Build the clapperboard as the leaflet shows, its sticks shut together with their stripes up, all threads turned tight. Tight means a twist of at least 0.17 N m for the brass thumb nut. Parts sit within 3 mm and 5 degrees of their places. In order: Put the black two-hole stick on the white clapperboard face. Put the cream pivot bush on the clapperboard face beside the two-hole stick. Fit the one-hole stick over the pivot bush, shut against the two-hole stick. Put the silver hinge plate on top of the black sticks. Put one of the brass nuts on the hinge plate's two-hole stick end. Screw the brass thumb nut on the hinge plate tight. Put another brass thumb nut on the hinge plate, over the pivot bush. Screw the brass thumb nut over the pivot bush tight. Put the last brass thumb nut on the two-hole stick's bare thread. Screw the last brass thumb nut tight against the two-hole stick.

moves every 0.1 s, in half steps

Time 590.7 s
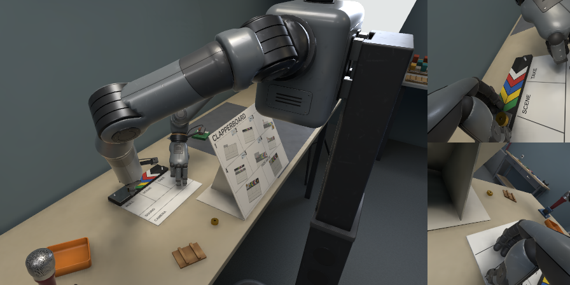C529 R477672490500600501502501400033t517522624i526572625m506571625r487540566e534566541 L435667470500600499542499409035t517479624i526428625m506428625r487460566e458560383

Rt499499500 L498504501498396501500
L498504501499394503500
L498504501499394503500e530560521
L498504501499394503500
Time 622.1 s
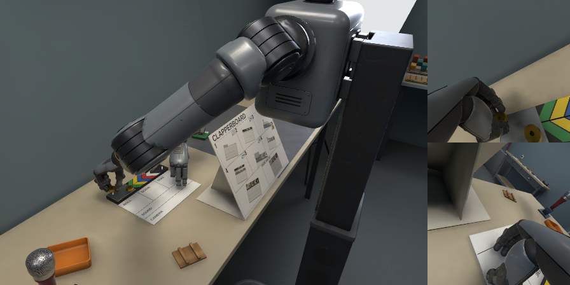C529 R477672490500600501502501400034t517522623i526572625m506572624r487540566e534566541 L420665465500600500597500476016t517470624i525438624m506438624r486457556e468576381

hold
L499504498
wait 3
Rt501498500
L498502501
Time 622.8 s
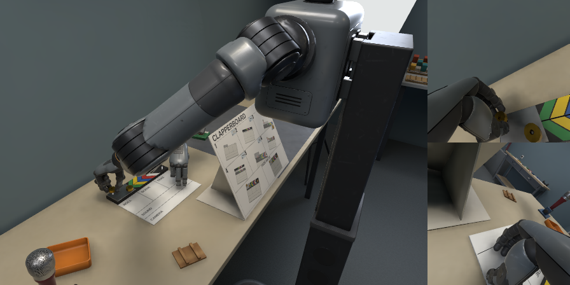C529 R477672490500600501502501400034t517522623i526572625m506572624r487540566e534566541 L420665465499600500597501476016t517470624i525438624m506438624r486457556e469576381

L498504501499500498500
Rt501499501 L499506503
L499506503t500484495
L500506500
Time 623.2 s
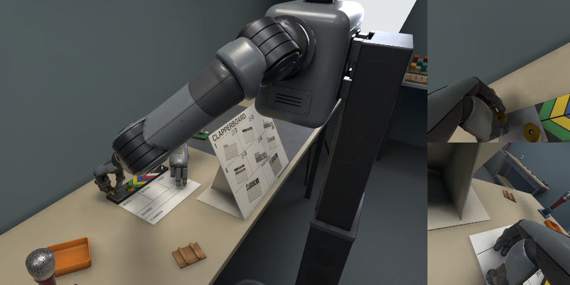C529 R477672490500600500502500400034t517522623i526572625m506572624r487540566e535567541 L420666465500600500597500476016t517470624i525438624m506437624r486457556e469576382

L500506500
L498506501
L498506501
L500506500
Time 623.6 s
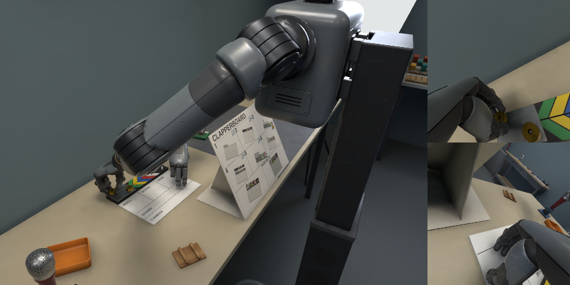C529 R477672490500600501502501400034t517522624i526572625m506572624r487540566e534566541 L420667465500600500597500476016t516470624i525438624m506437624r486457556e469577382

L500506500
hold
hold
L500504500500514500500
L500502500500530500500e489480486
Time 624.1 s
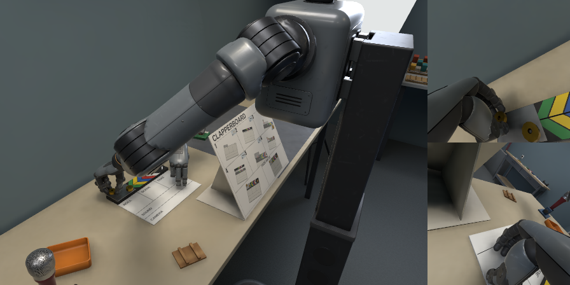C529 R477672490500600501502501400034t517522624i526572625m506572624r487540566e534566541 L420667465500600500596500472016t516470624i525438624m506437624r486457556e469577382

Rt500498500 L500502500501552497500
L500502500501570497500
L502502499501588497500t502484496m500511495
Ri500501501 L502504499501602497500
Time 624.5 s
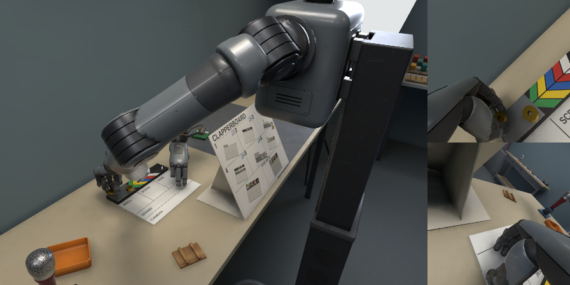C529 R477672490500600501502501400034t517521623i526572624m506572624r487540566e534566541 L420667465500600500571500429016t516470624i525438624m506437624r486457556e464569378

Rt500499501 L502504499502608499500
L499504498502608499500e454430585
L498502497501608497500
Ri500502500 L496502498499606498500
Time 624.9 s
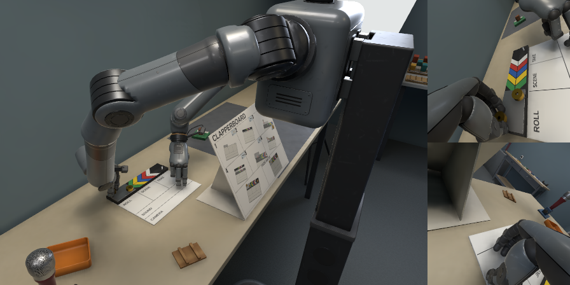C529 R477672490500600500502500400034t517522624i526571625m506572624r487540566e535567541 L420667465500600500497500400016t517470624i525438624m506438624r486457556e455556394

Ri500502500 L496502498499586498500
Ri500502500 L497500499499560498500e526550552
L497502499499530498500
L499502498499510498500
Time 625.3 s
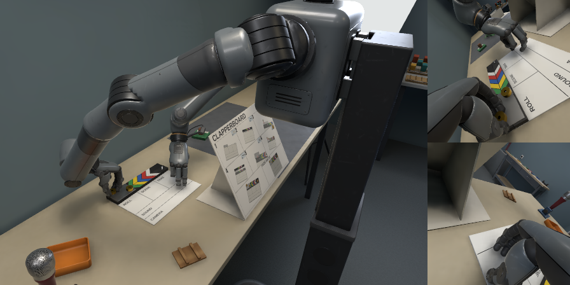C529 R477672490500600500502500400033t517522624i526572625m506572624r487540566e535566541 L420667464500600500452500412016t517470624i525438625m506438624r486457556e459563406

hold
hold
L498500501500496500500t500488497i500505499m500508497
Rt500497500 L499498503500492500500t500496499i500502499m500503499
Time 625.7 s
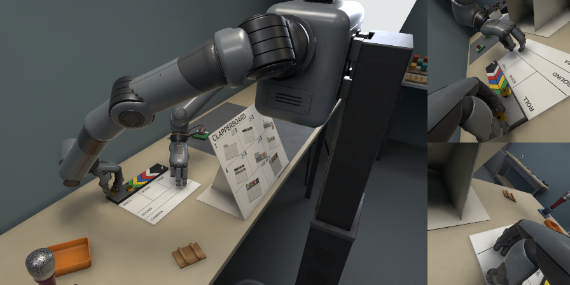C529 R477672490500600500502500400033t517522624i526572625m506572624r487540566e534566541 L420667464500600500452500412016t517470624i525438625m506437624r486457556e459563406

Ri500501500 L498496501500482500500t500501500i500499500m500499500
L498496501500470500500t500501500i500499500m500499500
L498496501500450500500t500502500i500498500m500499500
Ri500502500 L499496503500430500500t500502500i500498500m500499499
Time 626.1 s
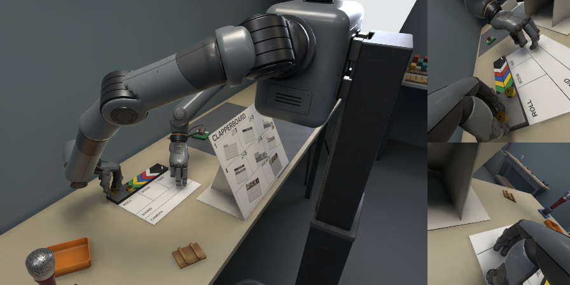C529 R477672490500600500502500400034t517522623i526572625m506572624r487540566e534566541 L420667464500600500473500404020t517472624i525436625m506435625r486457556e456558399

L499498503500410500500t500506500i501494500m500495500r500501502
L500502504500396500500t500507500i501491500m500492500r500501505
L500502504498388501500t500506499i501494500m500494500r500501505
L498500501498388501500t500503499r500501505e543566440
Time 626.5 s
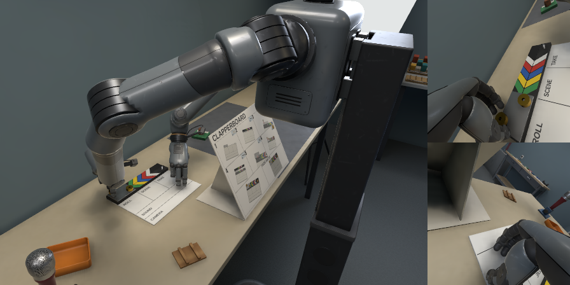C529 R477672490500600500502500400034t517521623i526572624m506572624r487540566e534566541 L420666465501600500545499411034t517478624i526428625m506428625r487458561e459560383

L497500499499386503500r500501505
L497502502498386504500r500501504e536566508
L498504504498386501500r500501503
L496504505498388501500
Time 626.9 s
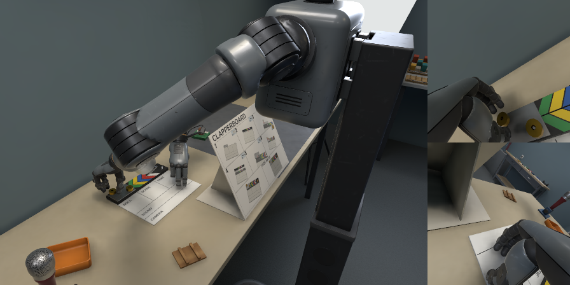C529 R477672490500600500502500400034t517521623i526572624m506572624r487540566e534566541 L419666465501600501597499475035t517479623i526428625m506428624r487459566e466573382

L499504503498386501500e528552579
Rt501499500 L499504503497386502500r500500501
L499504503497386502500
L499506503498392501500e530520616
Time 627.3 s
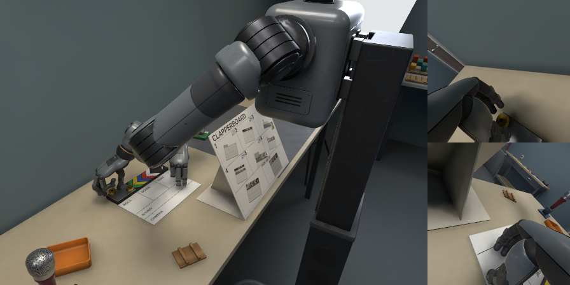C529 R477672490500600500502500400034t517521623i526572624m506572624r487540566e535566541 L419666464500600501583499556035t517479623i526428625m506428624r487460567e473583401

Rt501499501 L501506502498412501500
L501506502497438499500
L501504502497468499500
L501502502
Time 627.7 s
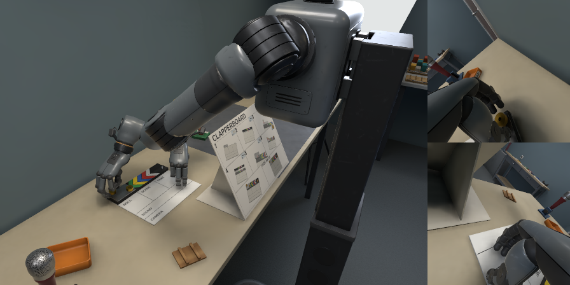C529 R477672490500600500502500400034t517522623i526573625m506572624r487540566e535566541 L420667465501600500547500588035t517479623i526428625m506428624r487460567e477583417

Ri500500501
L498502501500500500500
hold
R504512502i500501500 Lt500498500i500503500m500502500
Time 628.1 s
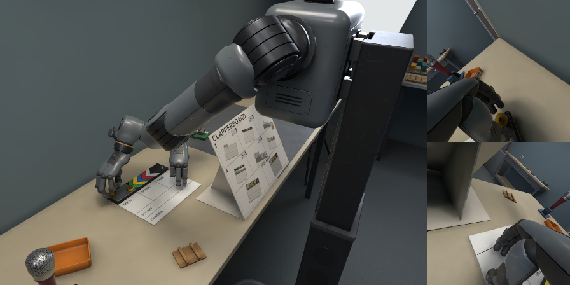C529 R477672490500600500502500400034t517521624i526572625m506572624r487540566e535566541 L419667464500600500547500589035t517479623i526428625m506428624r487460567e477583418

Lt500496500i500505500m500504500
L500504500t500496500i500505500m500504500
Lt500496500i499505500m500504500
L501504502t500497500i499505500m500504500
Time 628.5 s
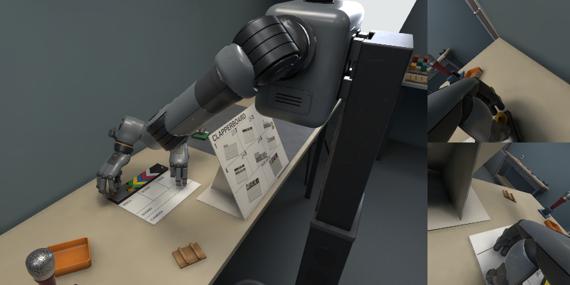C529 R477672490500600500502500400034t517521624i526572625m506572624r487540566e534566541 L420667464500600500547500588026t517475623i525433625m506432624r487460567e477583418

Lt500497500i499505500m500504500
L498502501500502500500t500497500i499506500m500504500
Rt500499500 L497502499500514500500t500497500i499506500m500504500
L498502501500532500500t500496500i500501499m500505500
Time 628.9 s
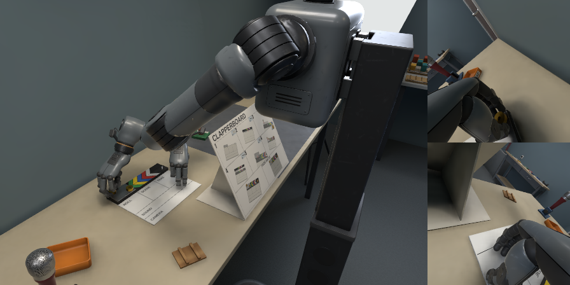C529 R477672490500600500502500400034t517522624i526572625m506572624r487540566e534566541 L420667465500600500550500586019t517473623i525438625m506436624r487460567e477583416

L501502502500552500500t500499500i500502499m500499500
L501502502502570499500t500494498i500505498m500502499r500500499e476496421
Ri500501499 L500502500501592497500t501488497i499509498m500504498r500500497
L500502500501606497500t501485496i499510497m500507497
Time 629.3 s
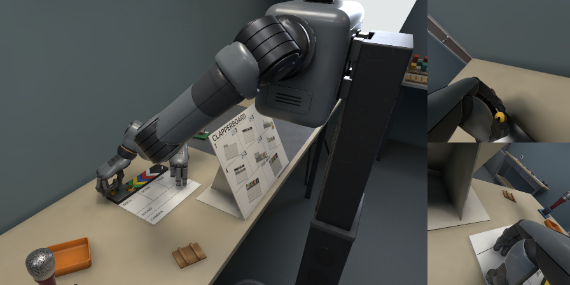C529 R477672490500600500502500400034t517522623i526572625m506572624r487540566e535566541 L419667465500600500586500551017t517471623i525439625m506437624r487460566e472583400

L502502499502612499500r500500497e470462403
Ri500500501 L502502499502614499500t501485495i499510497m500507497r500500497
Rt501499501i500499501 L501502497502614499500t501485496r500500497e471446431
L499502498502614499500r500500497
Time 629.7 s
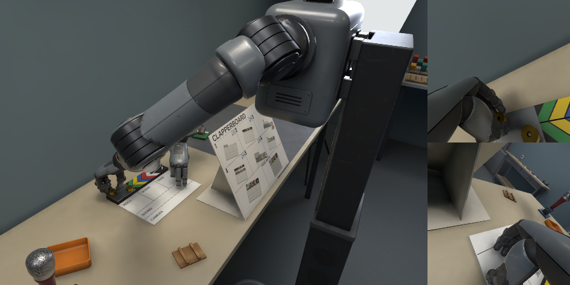C529 R477672490500600500502500400035t517521623i526572625m506572624r487540566e535566541 L420667465500600500595500469015t517470623i525439625m506438624r487460562e466573383

L499502498501612497500
L499502498501612497500r500500497
L499504498503614498500
Rt501500500 L496502498503614498500e460442575
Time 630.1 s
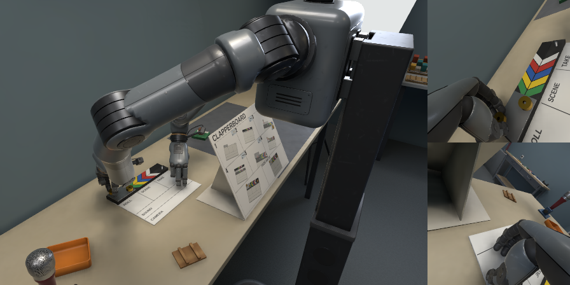C529 R477672490500600501502501400034t517521624i526572625m506572624r487540566e534566541 L421667465500600500540500408015t517470623i525440625m506438624r487460559e459561383

L493502497501612497500i499509497r500499498
L493502497499608498500
L493500497500588500500
L493500500500562500500r500498499
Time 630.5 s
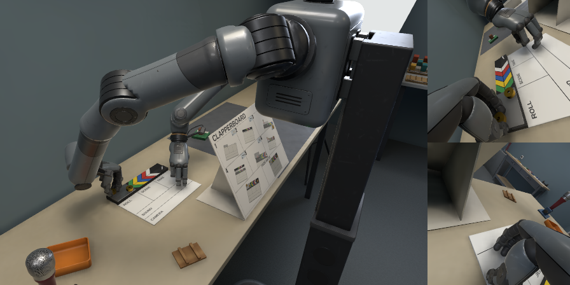C529 R477672490500600500502500400034t517522624i526573625m506572624r487540566e535566541 L421667464500600501465501406015t517470623i525440625m506438624r487459557e457560401

L494500502497532499500
Ri500499499 L494500502498510501500
Ri500498499 L495500503500502500500
hold
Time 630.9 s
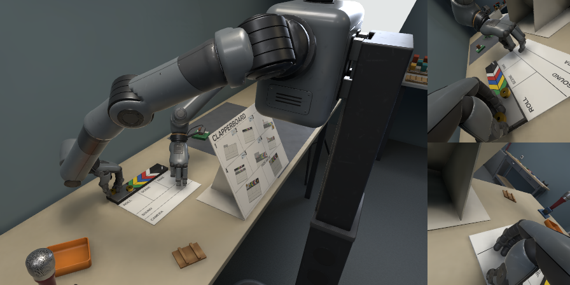C529 R477672490500600500502500400033t517522623i526571624m506572624r487540566e535566541 L421667464501600500451500413015t517470623i525440625m506437624r486457556e459563406

Ri500500501
Lt501489497i499507498m500505498
L497500502500496500500t500496499i500502499m500502499
Ri500501500 L498498501500494500500t500501500i500499500m500499500
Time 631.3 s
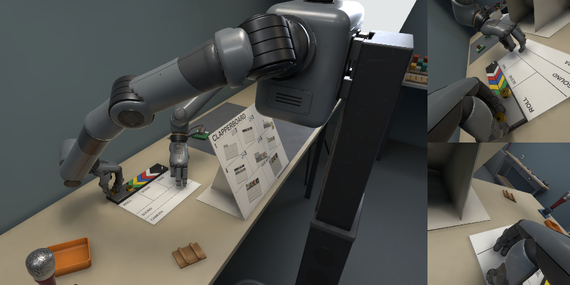C529 R477672490500600500502500400033t517522624i526571625m506572624r487540566e535566541 L421667464501600500452500412016t517471623i525439625m506437624r486457556e459563406

L498498501500484500500t500501500i500499500m500499500
Ri500502500 L498498501500472500500t500502500i500498500m500498500
L498496501498450501500t500502500i500498500m500498500
L498496501499430503500t500506500i501493500m500495500r500501502
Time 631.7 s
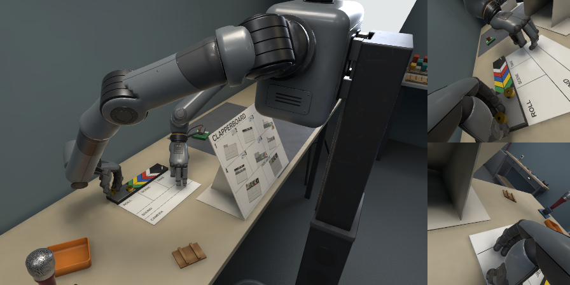C529 R477672490500600500502500400033t517522623i526571625m506572624r487540566e534566541 L421667464501600499473499404021t516473623i525437625m506434625r486457556e456558399

L498498504501410502500i501490500m500492500r500501505
Ri500502500 L499500503500396500500m500494500r500501505
L499502503500390500500i500496499m500497500r500501505
Rt501499500 L498502504498388501500r500501505e542566443
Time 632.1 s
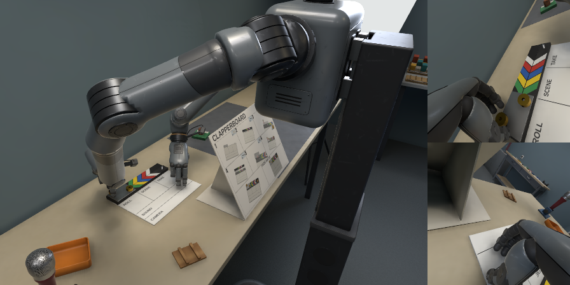C529 R477672490500600501502501400034t517522623i526572624m506572624r487540566e534566541 L420666465501600500545500411034t516478623i526427625m506427625r487458561e459560382

L496502500498386501500r500501505e540566477
L495500503499386503500r500501504
Rt501499501 L499504503499386503500e530560536
L499504503497386502500
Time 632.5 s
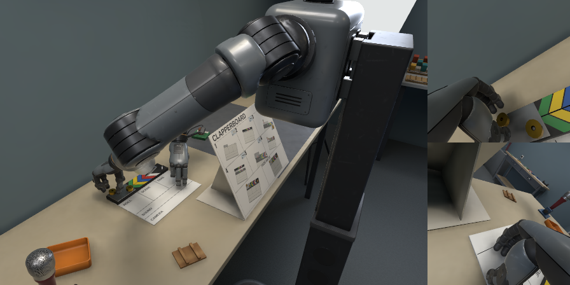C529 R477672490500600500502500400034t517522623i526572624m506572624r487540566e535566541 L420666465501600501597499475034t516478623i526428624m506427625r487460567e466573382

L499504503497386502500
L501506502498386501500e531546594
Ri500499500 L499506503498386501500
L499504503498392501500
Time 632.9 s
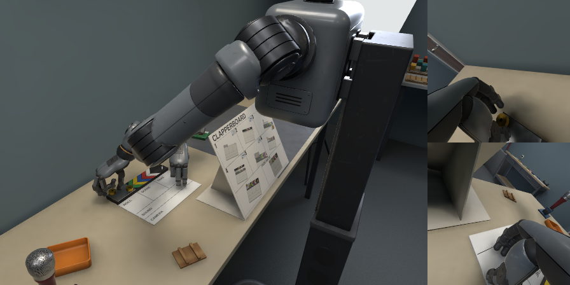C529 R477672490500600501502501400034t517522624i526573625m506572624r487540566e534566541 L419666465500600501583499556034t516478623i526428624m506427625r487460567e472582401

L502506503497412499500
L503508501497438499500
L501506502497468499500
hold
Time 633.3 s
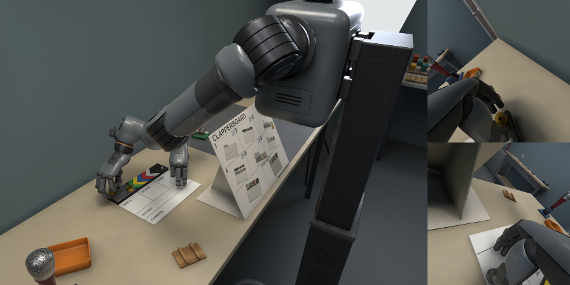C529 R477672490500600501502501400033t517522624i526572625m506572624r487540566e534566541 L420667465501600500547500588034t516478623i526428624m506427625r487460567e477583417

Rt500498500
L500500500500500500500
hold
L498502501
